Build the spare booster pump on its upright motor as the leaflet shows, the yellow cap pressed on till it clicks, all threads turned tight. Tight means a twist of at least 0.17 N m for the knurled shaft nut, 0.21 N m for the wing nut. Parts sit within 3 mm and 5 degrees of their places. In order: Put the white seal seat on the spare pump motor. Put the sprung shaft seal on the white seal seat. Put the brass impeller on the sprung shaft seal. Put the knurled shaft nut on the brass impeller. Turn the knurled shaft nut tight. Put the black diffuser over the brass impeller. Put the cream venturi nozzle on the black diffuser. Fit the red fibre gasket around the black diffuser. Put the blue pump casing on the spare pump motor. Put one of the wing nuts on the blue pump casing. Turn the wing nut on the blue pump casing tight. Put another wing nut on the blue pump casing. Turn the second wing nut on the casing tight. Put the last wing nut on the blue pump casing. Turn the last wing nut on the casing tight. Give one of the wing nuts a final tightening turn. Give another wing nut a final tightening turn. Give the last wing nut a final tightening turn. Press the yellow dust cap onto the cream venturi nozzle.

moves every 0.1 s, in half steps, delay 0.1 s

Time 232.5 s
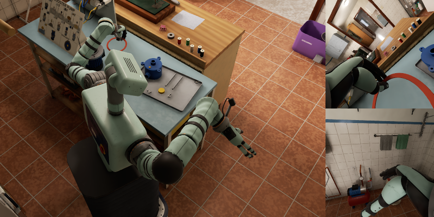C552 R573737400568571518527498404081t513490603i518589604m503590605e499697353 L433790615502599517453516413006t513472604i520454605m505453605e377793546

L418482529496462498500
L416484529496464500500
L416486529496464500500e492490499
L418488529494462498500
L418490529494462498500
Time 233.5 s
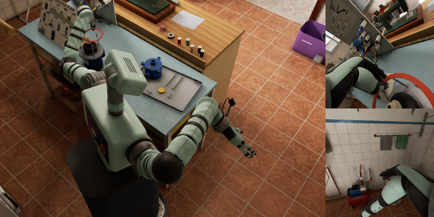C552 R573737400568571518527498404081t513490603i518589604m503590605e499697353 L388787631499600504520504402006t513472604i520454605m505453605e372783547

L443524518494474498500
L463530510496484500500
L482520503
L494504498
L498496498500498500500
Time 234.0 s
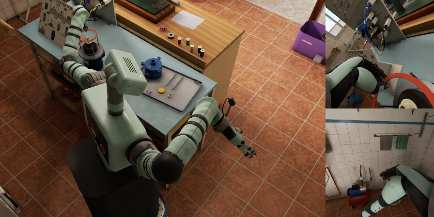C552 R573737401568571517527498404081t513490603i518589604m503590605e499697353 L379792634500600500532500405006t513472604i520454605m505453605e372783547

L500496498
hold
hold
hold
L500496496
L500494494
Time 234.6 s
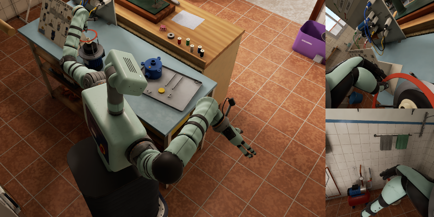C552 R573737401568571517527498404081t513490603i518589604m503590605e499697353 L379793634500600500533500406006t513472604i520454605m505453605e372783548

hold
hold
hold
L502516498498498506500
L502534498499494508500
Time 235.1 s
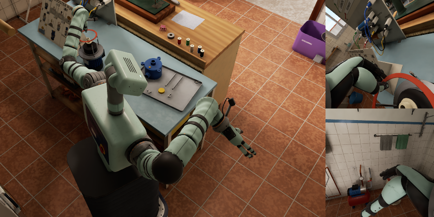C552 R573737400568571518527498404081t513490603i518589604m503590605e499697353 L380794633498600500534500406006t513472604i520454605m505453605e372783547

L502542498496494504500
L500542500492498499500
L498536500486500495500
L498530500480500493500
L498528504473498492500
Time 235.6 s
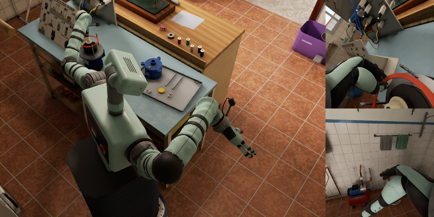C552 R573737400568571518527498404081t513490603i518589604m503590605e499697353 L379806634500599488536489407006t513472604i520454605m505453605e375785549

L498530504467498488500
L498532504467498488500
L496532504471498490500
L496540502478498493500
L496552502486500497500t501497500
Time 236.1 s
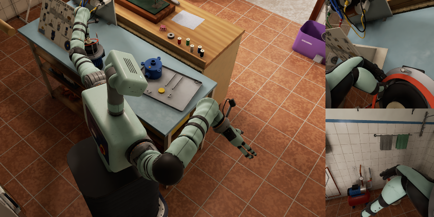C552 R573737399568571518527499404081t513490603i518589604m503590605e499697353 L380811634510592461535460415005t512472604i520454605m505453605e387774560

L494554502t501500501i500501500m500501500
L495508510498500500500t501502501i500499500m500499500
hold
hold
hold
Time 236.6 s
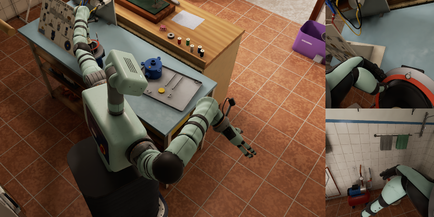C552 R572737402568571517527498404081t513490603i518589604m503590605e499697353 L379814636511590458534457417008t512473604i520453605m505452605e389773562

L501488492502500500500t500498500i500498500m500499500
Lt500499500i500499500m500501500
L500498496t500495500i500504500m500505500
L496506500502498498500t500495500
L496510500502496496500t500495500i500505500m500505500
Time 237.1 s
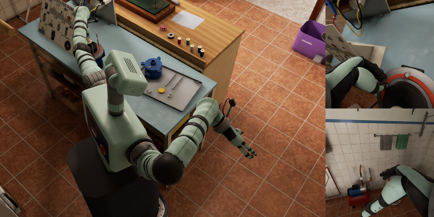C552 R573737400568571518527498404081t513490603i518589604m503590605e499697353 L379814636512590459534458416002t512469604i520455605m506455606e389773561

L496508498502496496500t500495500i500503500m500503500
L496506496504496498500t500495500i500502500
L496504494504496498500t500497499i500502499m500502499
L496506494t501496499i499503499m500503499
L496508496502498498500
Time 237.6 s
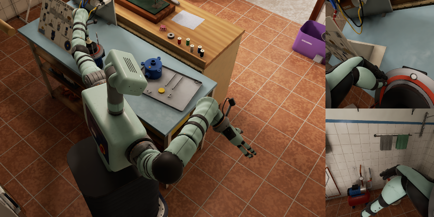C552 R573737400568571518527498404081t513490603i518589604m503590605e499697353 L378817635516591461536458417000t513465605i520458605m506458606e387775560

L498506496502498498500t500496499m499503499
L500504496
hold
L502498494m500502499
L501496492
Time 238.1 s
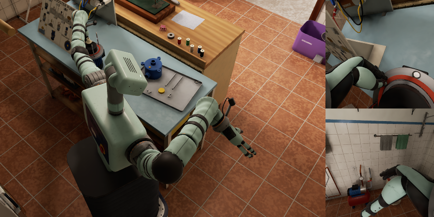C552 R573737401568571517527498404081t513490603i518589604m503590605e499697353 L378819635517591462536459417000t512465605i520458605m505458606e386777559

L501496492
L501496492
L502496494
L502496496
hold
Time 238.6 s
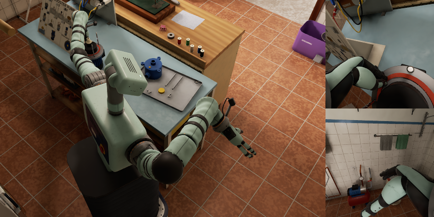C552 R573737401568571517527498404081t513490603i518589604m503590605e499697353 L378818634517591462536459417000t512465605i520458605m505458606e385778558

hold
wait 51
L496498502498498500500
L493498508
L494498506
L498500502
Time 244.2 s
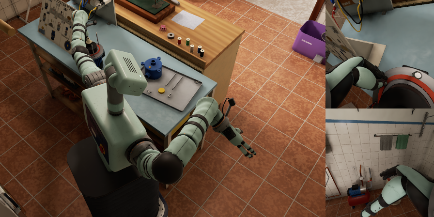C552 R573737401568571518527498404081t513490603i518589604m503590605e499697353 L378819636518590461537457417000t512465605i520458605m505458606e388775560

hold
L500496494
L501496492
hold
L502498494
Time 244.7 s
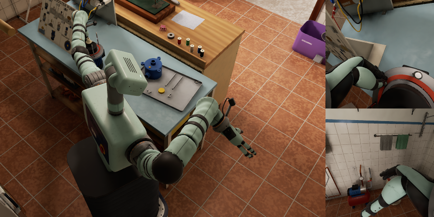C552 R573737400568571518527498404081t513490603i518589604m503590605e499697353 L378819635517591461537458417000t512465605i520458605m505458606e387776560

L501498492
Li500502499
hold
hold
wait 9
L498476502504500502500
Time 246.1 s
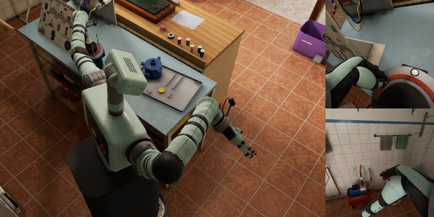C552 R573737401568571517527498404081t513490603i518589604m503590605e499697353 L378819635517591461537458417000t513465604i520458605m505459605e386777559

L496454506510500503500
L498448502514500505500
L500454498514500507500
L500470496510500505500
hold
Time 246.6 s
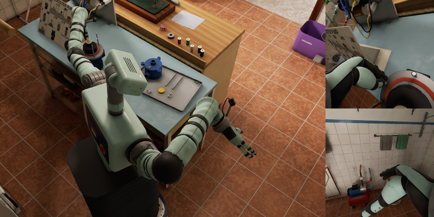C552 R573737400568571518527498404081t513490603i518589604m503590605e499697353 L377809636513595472539469413000t513465605i520458605m505458606e381777556

hold
hold
hold
hold
hold
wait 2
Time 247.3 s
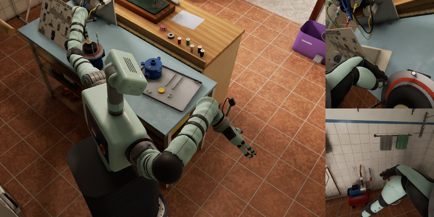C552 R573737401568571518527498404081t513490603i518589604m503590605e499697353 L377809636513595472539469413000t513465605i520458605m505458606e381777556

hold
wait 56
L502468496502502500500
L508438496504502502500
L523420488514504505500t500503500i501495501m500495500
L541414481524508506500t500516501i501484502m501483502
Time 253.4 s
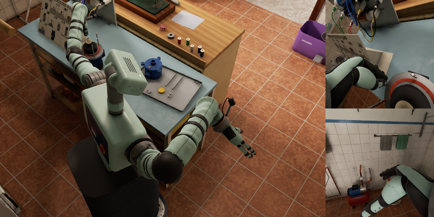C552 R573737401568571517527498404081t513490603i518589604m503590605e499697353 L380798635510597477538475411000t513465605i520457605m505457606e379775555

L555430476529512508500t500522500i500476500m501476500
L566450472531516508500t500521500i500483500m500482499
L576470469531516508500i499487498m499488498
L582484469530518506500i499494499
L592494466528520504500
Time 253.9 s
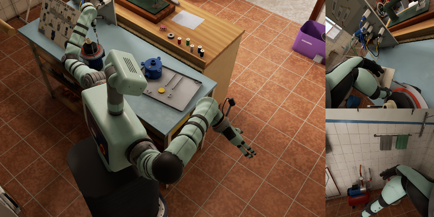C552 R573737400568571517526498404081t513490603i518589604m503590605e499697353 L398786629500600506525506403043t512489605i520433605m505433605e374783549

L598502464526522504500
L600510464524522502500
L602518463520522499500
L602524463514524499500
L600526466508524499500
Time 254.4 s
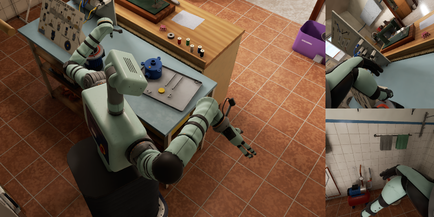C552 R573737400568571517527498404081t513490603i518589604m503590605e499697353 L426790621500596527505527404045t512490605i520432605m505432605e376791547

L598530468502524498500
L598534468498524498500
L598536468494522498500
L596538470490522499500
L594540470484522501500
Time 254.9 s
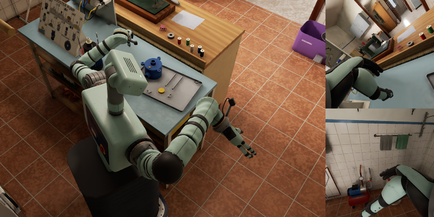C552 R573737400568571517527498404081t513490603i518589604m503590605e499697353 L453801613506597523485524404045t512490605i520432605m505432605e385794552

L594544470480522505500
L593546474478522507500
L585548477476520508500
L561546480480514507500
L537538488486508505500
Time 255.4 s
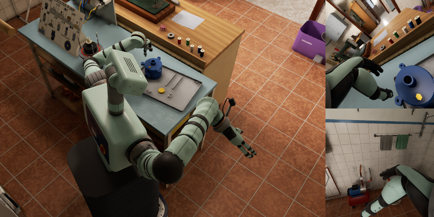C552 R573737401568571517527498404081t513490603i518589604m503590605e499697353 L476814606501600503468504405045t512490605i520432605m505432605e401794559

L518520493492504501500
L504504496
hold
hold
hold
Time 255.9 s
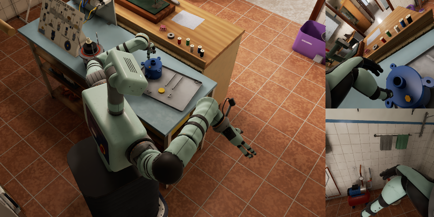C552 R573737400568571518527498404081t513490603i518589604m503590605e499697353 L478817606500600500466500406045t512490605i520432605m505432605e403795559

hold
hold
L498498500
hold
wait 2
L511516491
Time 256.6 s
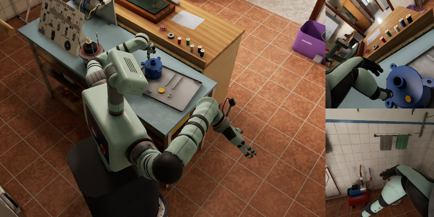C552 R573737400568571518527498404081t513490603i518589604m503590605e499697353 L478818606500600500466500406045t512490605i520432605m505432605e403795559

L523534487
L519538491
L508538496
L502536496
L498528498500500500500
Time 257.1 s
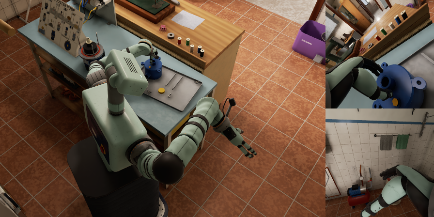C552 R573737400568571518527498404081t513490603i518589604m503590605e499697353 L482829604500600500466500406045t512490605i520432605m505432605e405801556

L498514498
hold
hold
Lt500495499i500503500m500502500
Lt500493499i500505500m500504500
Lm500505500
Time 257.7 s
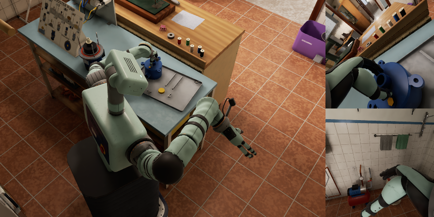C552 R573737400568571518527498404081t513490603i518589604m503590605e499697353 L482831604500600500466500406040t513486604i520435605m505433605e405801556

Lt500496500i500505500m500504500
Lt500497500i500504500m500504500
Lt500497500i500504500m500504500
Lt500497500i500504500m500504500
Lt500497500i500504500m500504500
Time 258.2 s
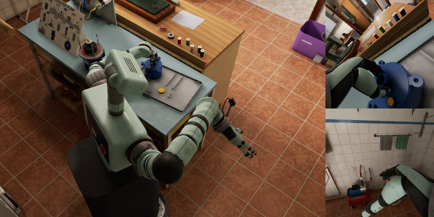C552 R573737400568571518527498404081t513490603i518589604m503590605e499697353 L482831604500600500466500406028t513481604i520441605m505440605e405801556

Lt500502500i500499500m500504500
Lt500496500i500502500m500501500
Lt501487497i499506498m500504498
Lt501485496i499507498m500506497
hold
Lt501486497i499508499m500508498
hold
Lt501485496i499508498
hold
L498494498
L494476498
L486452499t501484496i499508498
